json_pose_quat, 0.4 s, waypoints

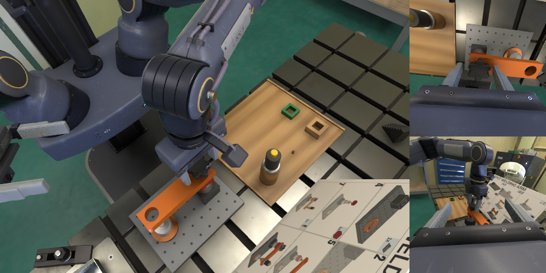R 373 -176 285, 55 83 -7, 81 -52 27, 110. L 486 1 152, 0 0 -100, 4 -100 0, 62. Camera 691 -108 625, -44 29 -85, 67 74 -10
{"right": {"position": [0.373, -0.176, 0.285], "rotation": [0.237, -0.593, -0.428, -0.639], "gripper": 0.110}, "left": {"position": [0.486, 0.001, 0.152], "rotation": [0.001, -1.000, -0.018, 0.000], "gripper": 0.062}}

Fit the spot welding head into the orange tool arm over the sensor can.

{"right": {"rotation": [0.237, -0.593, -0.429, -0.639]}, "left": {"position": [0.488, 0.005, 0.179], "rotation": [0.002, -0.999, -0.018, -0.028]}}
